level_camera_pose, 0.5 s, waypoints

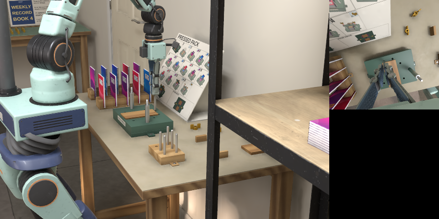R -39 535 1841, 1 100 0, 37 0 -93, 6. Camera 662, 0 32 95, 100 0 0
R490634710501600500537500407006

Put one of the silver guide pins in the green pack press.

R490639710501600500537500407000
